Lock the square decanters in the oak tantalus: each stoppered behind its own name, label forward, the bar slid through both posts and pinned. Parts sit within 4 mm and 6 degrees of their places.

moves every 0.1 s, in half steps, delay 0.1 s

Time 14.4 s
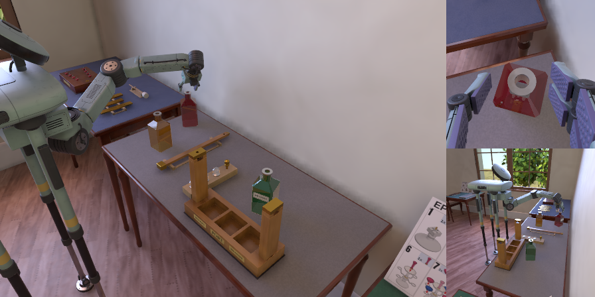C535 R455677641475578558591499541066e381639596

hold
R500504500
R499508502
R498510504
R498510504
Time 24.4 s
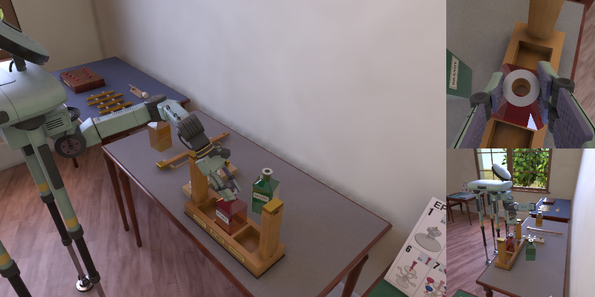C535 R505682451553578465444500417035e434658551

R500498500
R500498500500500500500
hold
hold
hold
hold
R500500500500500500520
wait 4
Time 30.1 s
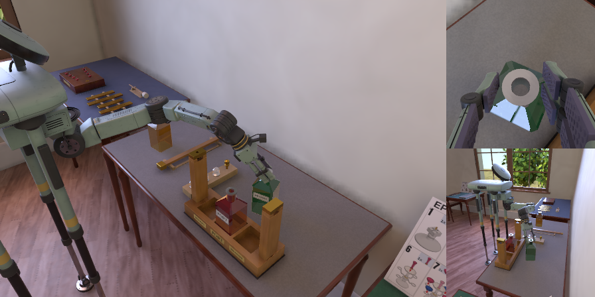C535 R538686480563578494490501401044e436658545

hold
hold
hold
R498490499
R498476499497500501500
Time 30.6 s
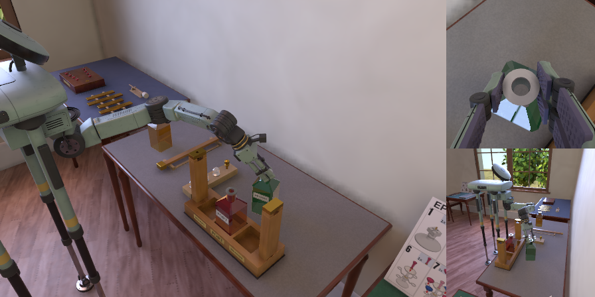C535 R538686480563578494490501401036e436658545

R494466493
R485460485
R479472473501502498500e500478491
R476484465501504498500e499482493
R484490462500506500500
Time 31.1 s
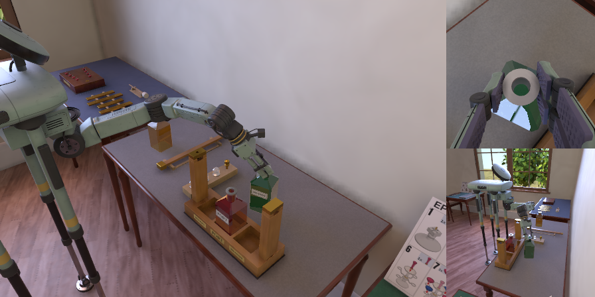C535 R535680477562578493489500401036e435654544

R497486466500508500500
R513478464500510500500
R525470457501514498500
R529464447499520497500
R529460443499528497500
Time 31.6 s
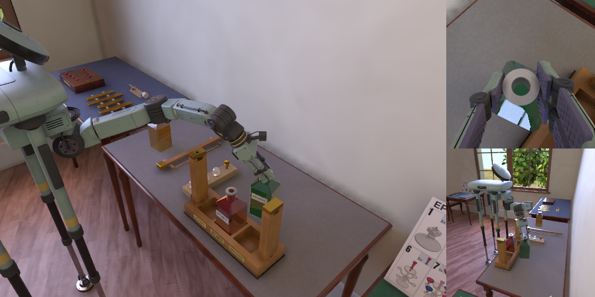C535 R536676467561578488480501402036e437652535

R517464446499526497500
R503468447499524497500
R488476447501518498500
R473482447501512498500
R457488444501508498500e498490495
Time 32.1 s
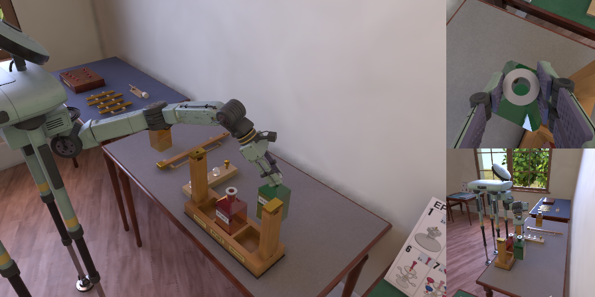C535 R540668452557578475459500409036e438651521

R442494442e497488503
R439500445497500501500e498492504
R440506452499496502500e499498502
R452510466500496500500e501498503
R463516475500498500500e500502504
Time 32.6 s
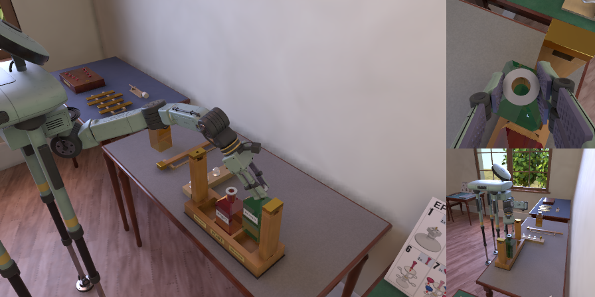C535 R526668437557578473457501410036e438649521

R482512490e501502503
R493502497
R498496499
hold
hold
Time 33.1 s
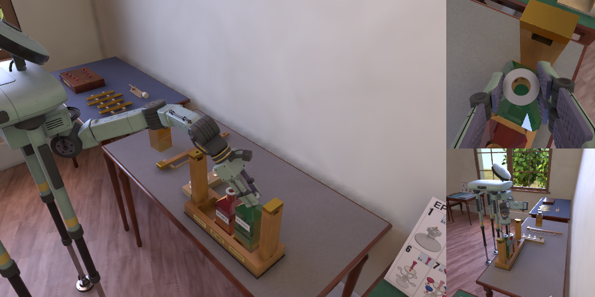C535 R521671433557578474458501409036e438650521

R499500502500498500500
R499504502
R499506502
R499506502
R497506501
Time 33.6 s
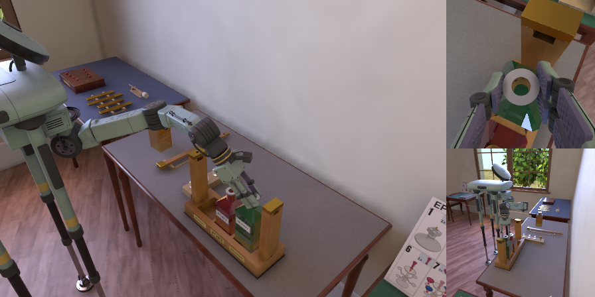C535 R521672433557578475459501409036e438650521

R498508499
R498508499
R497506501
R497506501
R500506500
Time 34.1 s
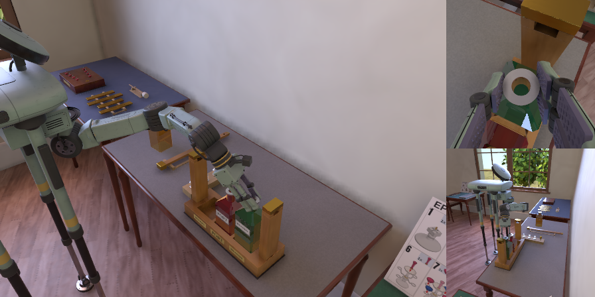C535 R521675433558578475459501409036e439652522

R500508500
R498508499
R497506501
R497506501
R500506500
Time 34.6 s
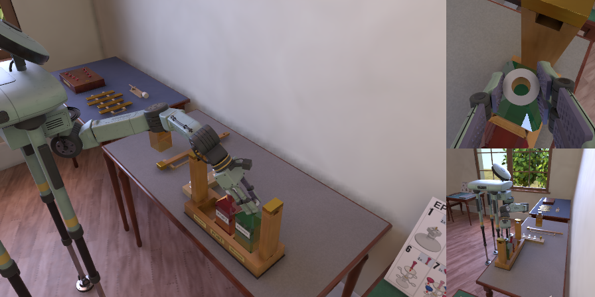C535 R521678433558578475459501409036e439654523

R500508500
R497508501
R497508501
R499508502
R499508502
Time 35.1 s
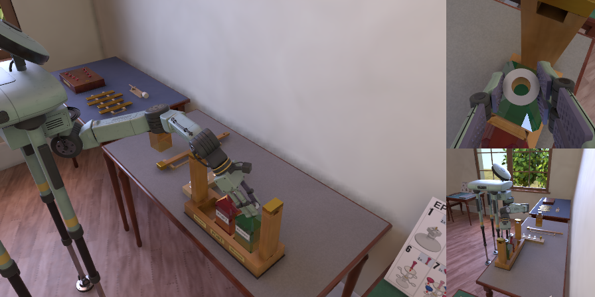C535 R521682433558578475459501409036e439655524

hold
hold
R500504500500500500520
hold
hold
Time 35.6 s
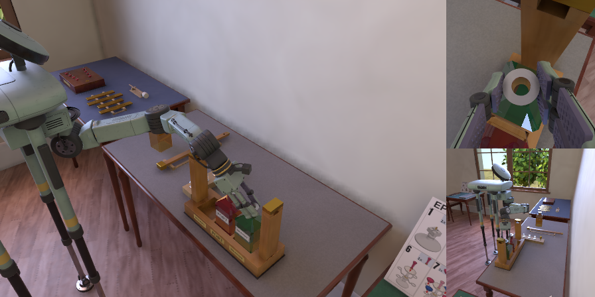C535 R521683433558577474459501409037e440656524

hold
R500500500
hold
hold
R492484503
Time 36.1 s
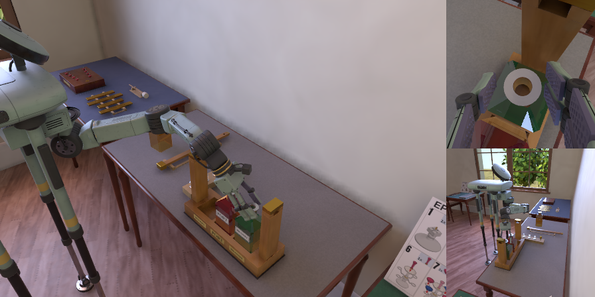C535 R521683433558578474459501409056e440656524

R483460508e494472508
R471448522502498501500
R460450537502494501500
R452454555499492502500
R446458570501488503500
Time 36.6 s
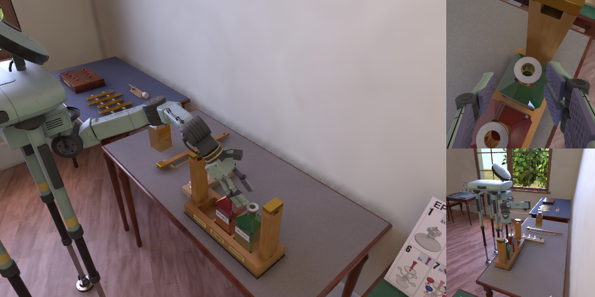C535 R513672439558578476461501408056e438650529

R442462579501486503500e473468571
R439464580501486503503e468468573
R441466586500486504500e467474571
R444468585500486504500e465480565
R445470587502486505500e460480568
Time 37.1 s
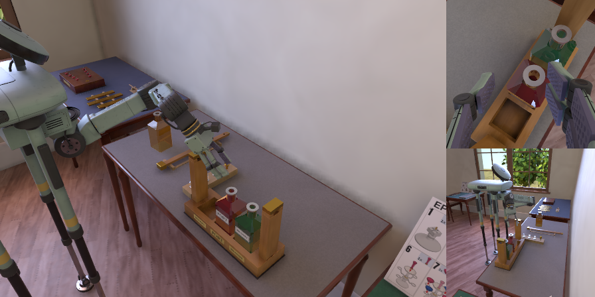C535 R497661461560579484473500404059e430643549

R447472588503486503500
R447474588501486503500
R445478592500486504500
R444484594500484504500e450496565
R445490592500484504503e446498564
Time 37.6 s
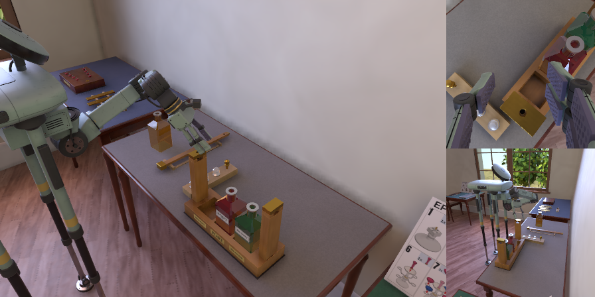C535 R482655486560580492486500401059e418640568

R445498592502484505500e444506563
R444504594502486505500e442514562
R445510592500486504500e439518561
R442514593500484504500
R442516593500484504500e424520559
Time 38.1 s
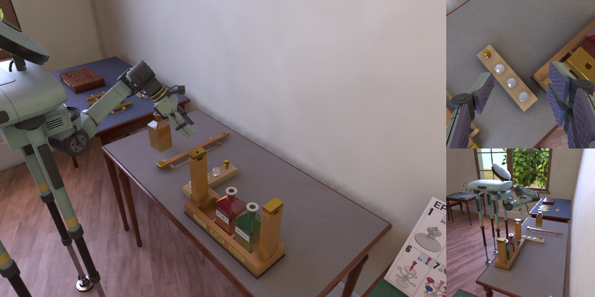C535 R466655510558581500499500400062e402642585

R445518592500486504500e404504556
R445520592500486504500e402510551
R443520591501484503500e404520546
R446522590501484503500e404526539
R446522590500486504503e384510530
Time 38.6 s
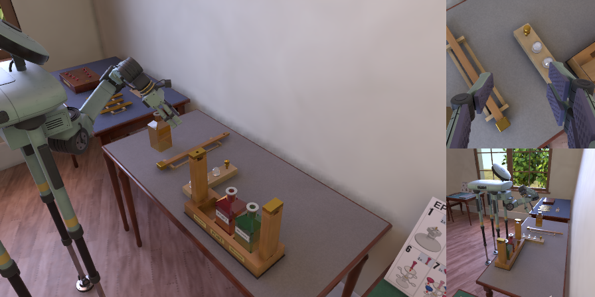C535 R451660535556582508513500401062e378647600

R446522590498486504500e381514523
R443520591498486504500e397532516
R445520592500486504500e411548514
R446520590500484504500e397526501
R446520590499484502500e388520491
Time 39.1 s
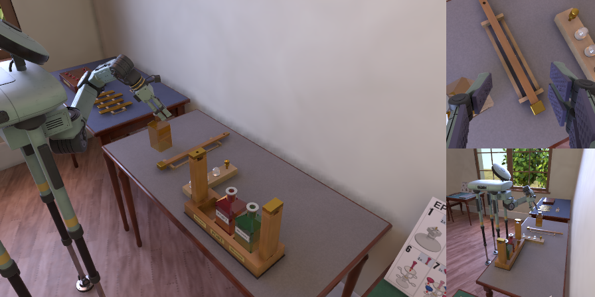C535 R436666560552584514526500403065e349656606

R445518587499486502500e406536490
R450524585500486504500e425548492
R453530582500486504500e436546487
R468534564499490502500
R486534542500494500500
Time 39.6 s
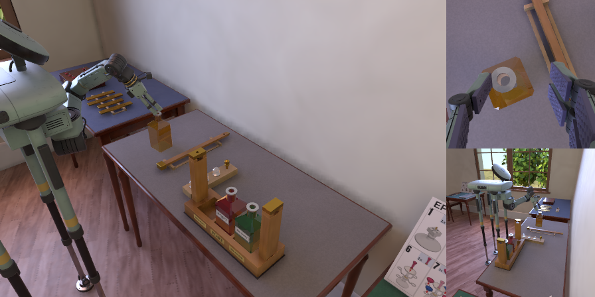C535 R422673583548585520539500408065e324667603

R497526523502496501500
hold
hold
R501500498
hold
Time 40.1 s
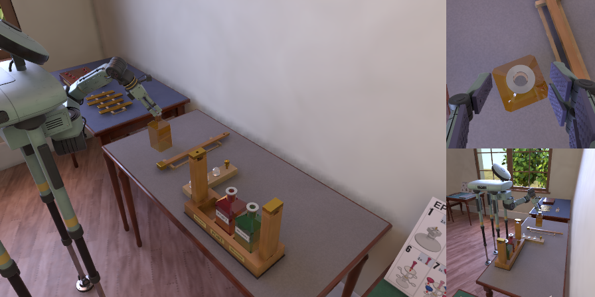C535 R421677587548585521541500409065e320672602

R500504500
R502506501
R504508502
R504510502
R504510502
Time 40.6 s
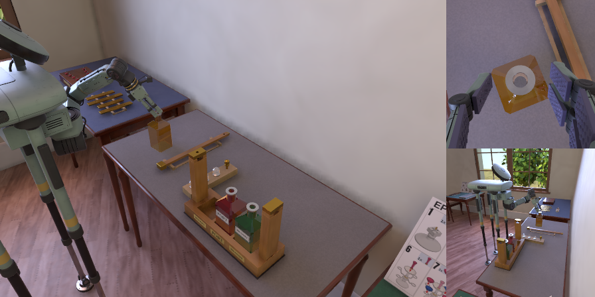C535 R421679588548585521541500409065e320673603

R504510502
R502510501
R502510501
R504510502499500502500
R504510502
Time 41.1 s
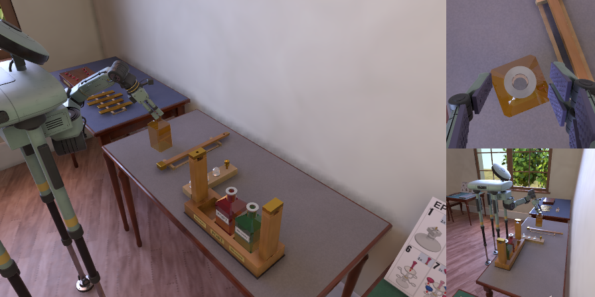C535 R422682588548585521540500409065e320675603

R504510502
R502510501
R502510501
R503510503
R504510502
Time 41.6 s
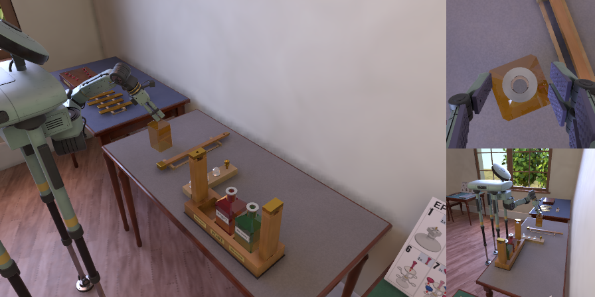C535 R423684588547586521540500409065e321676603

R502510501
R502506501
hold
hold
R500500500500500500460
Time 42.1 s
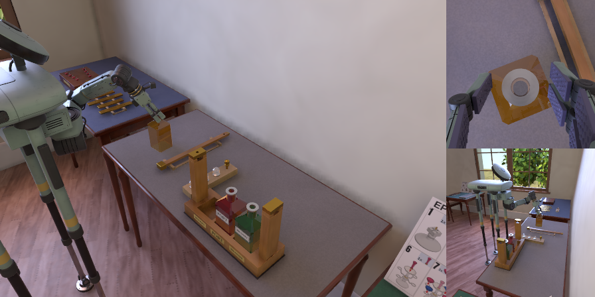C535 R424686589547586521540500409065e321678603

R500500500500500500460
R500500500500500500460
hold
hold
hold
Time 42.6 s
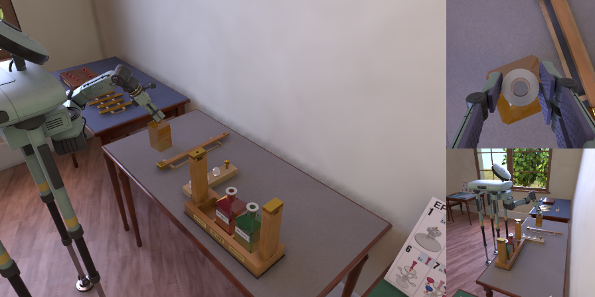C535 R424686589547586521541500409037e321678603

hold
hold
hold
R501490498e500484500
R501474498498498499500
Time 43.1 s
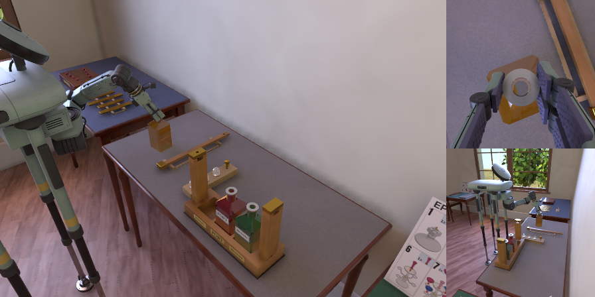C535 R423686589547586521540500409035e321678603

R505456498
R511442496
R522432494503500499500
R534424491
R544418489e554430506
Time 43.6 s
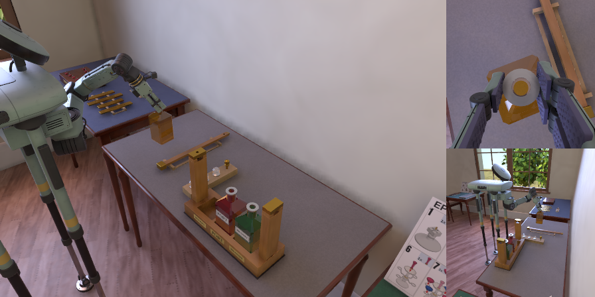C535 R427672588547586521541500409035e326668604

R549410488e559422499
R549408487e541404487
R552406486e538398477
R551406487e547414477
R551408487e563438480
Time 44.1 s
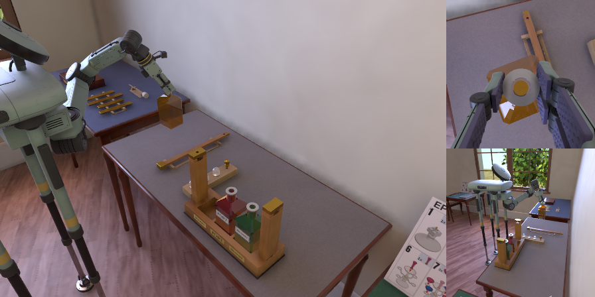C535 R441648584546586521541500409035e340645603

R551408487e570450480
R551408487e566446474
R547416488e555446469
R540428489e547454468
R534438491e539462471
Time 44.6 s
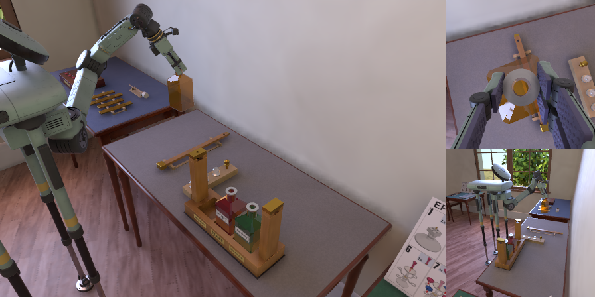C535 R455625581546586521541500409035e358628596

R526452491e527472477
R513470495e515486487
Re502494494
hold
hold
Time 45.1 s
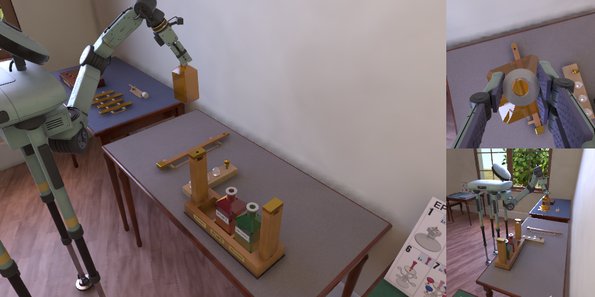C535 R460617580547586521541500409035e365622590

R500496500
B500499500
B499496500
B498493500
B497489500
B496486500
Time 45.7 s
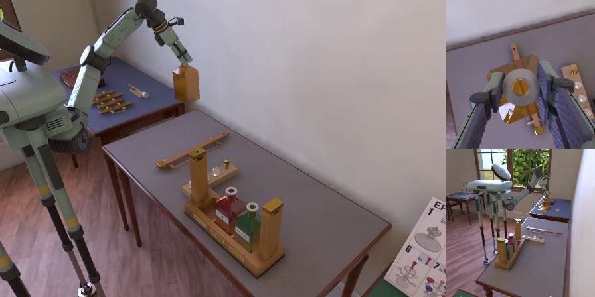C535 R461617579547586521541500409035e366622589

B495483500
B494480500
B493477500
B492474500
B491472500
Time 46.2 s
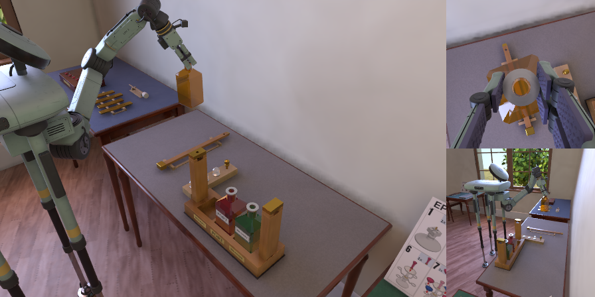C535 R465617569547586521541500409035e371622580

B490469500
B490467500
B489464500
B489463500
B488461500
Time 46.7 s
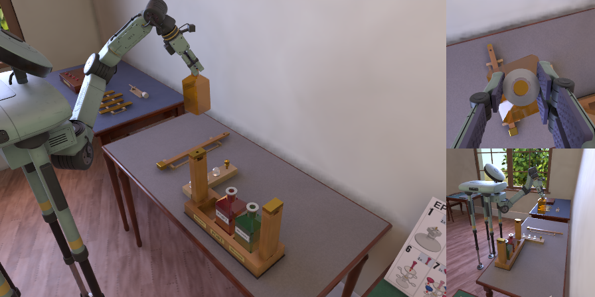C535 R474617553547586521541500409035e379622563

B488459500
B488458499
B487458499
B487457500
B487456500
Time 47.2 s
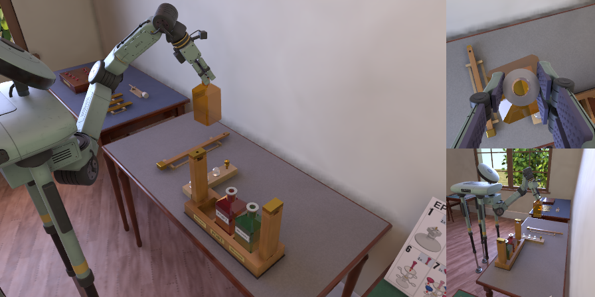C535 R485617531547586521541500409035e390622542

B487455500
B487455500
B486455500
B486456500
B487458500
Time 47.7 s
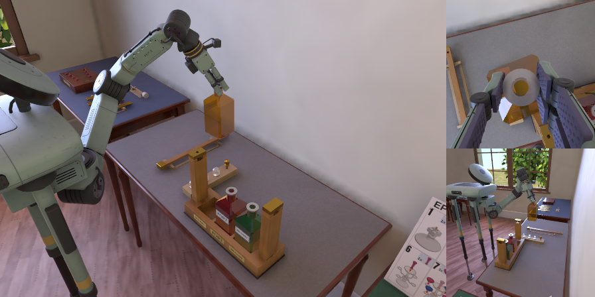C535 R496617509547586521541500409035e402622519

B488459500
B488460500
B488460500
B489463500
B490465500
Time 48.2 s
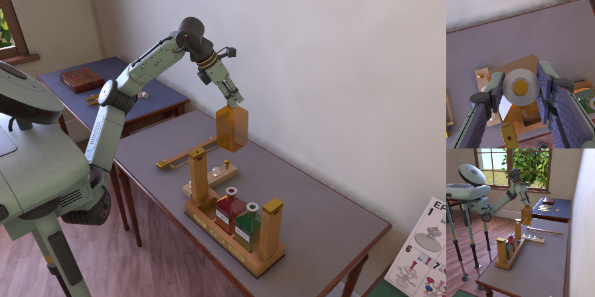C535 R507617487547586521541500409035e412622498

B490467500
B491470500
B491472500
B492474500
B493478500
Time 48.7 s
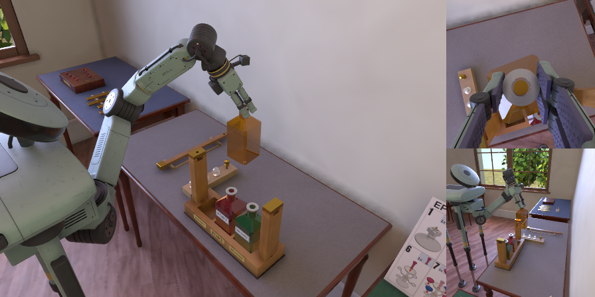C535 R516617471547586521541500409035e421622482

B495481500
B495484500
B496487500
B497490500
B498494500
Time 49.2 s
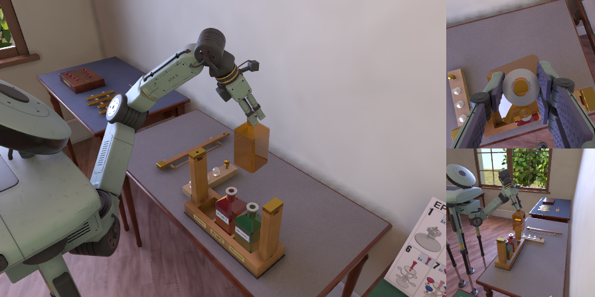C535 R520617462547586521541500409035e426622472

B499497500
hold
hold
R498508504500496500500
R500520509500490500500
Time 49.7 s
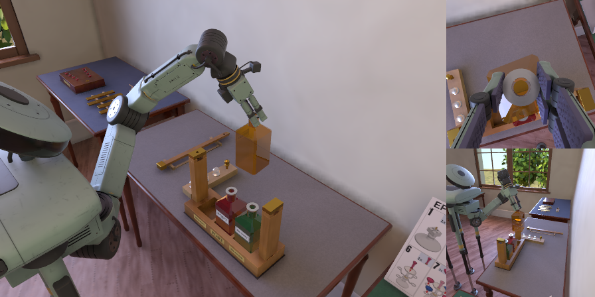C535 R521617460547586521541500409035e426622471

R507538514500482500500
R514552517500476500500
R521570522500470500500
R526582525500466500500e521534516
R528588525500464500500e530538517
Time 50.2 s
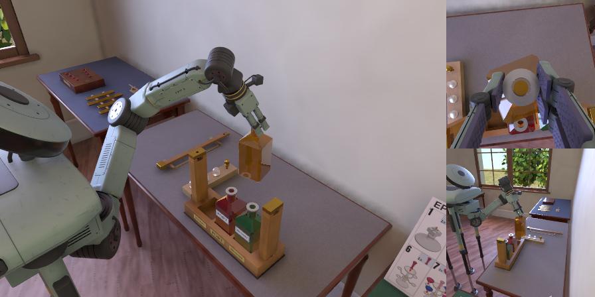C535 R524630465542586530558500418035e427625473

R527588527500464500500e526528511
R520582528500464500500e519520506
R514574532500464500500e518516503
R502556536500466500500e512512503
R490544539500468500500e503510503
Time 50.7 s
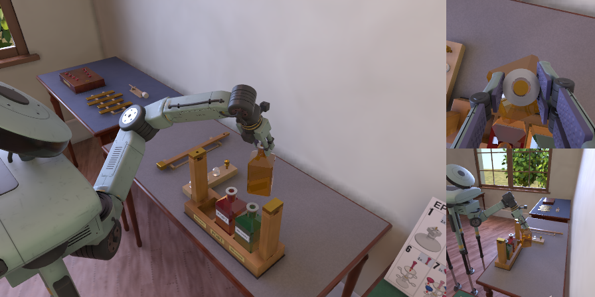C535 R531654473530585542582500443035e433633476

R477532542500468500500e494506504
R467526545500466500500e487504505
R456518540500464500500e482500505
R451512529500466500500e479498504
R445508516500466500500e478492501
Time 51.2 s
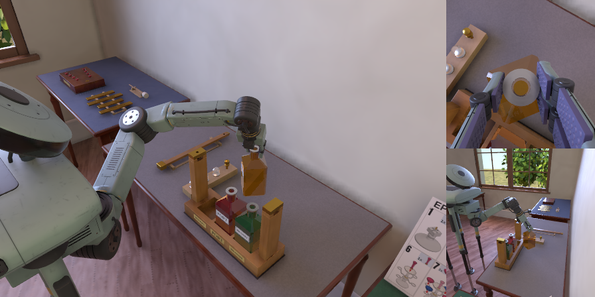C535 R524664485515585550596499472035e431635478

R445504502500468500500e477488499
R438502486500466500500e473476493
R429502472499464502500e471474492
R426500459499466502500e475480493
R428500449500466500500e476484494
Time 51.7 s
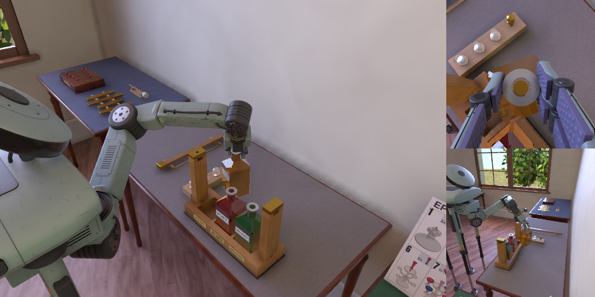C535 R508667484498586552600499504035e424632477

R432502446502468501500e481486494
R442504449499474502500e483482493
R457510459499480502500e488484493
R471514472499486502500e493492495
R487510485e496498498
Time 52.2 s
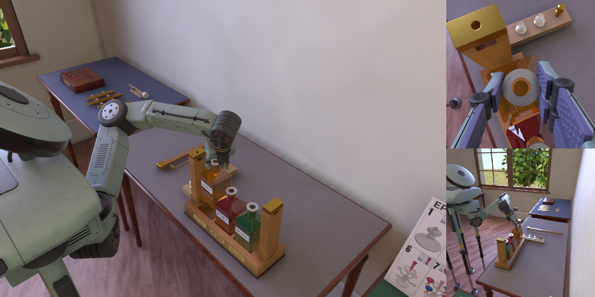C535 R491669471485585550595499530035e418627476

R497500497500498500500
hold
hold
R499498497
R497502497498500499500
R497506497
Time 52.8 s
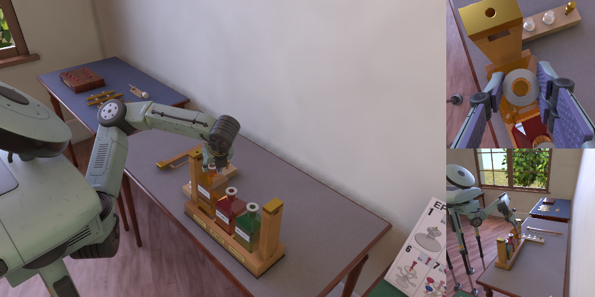C535 R489671469483586549594500533035e417627476

R499508497
R499508497
R498508499
R500506500
R500506500
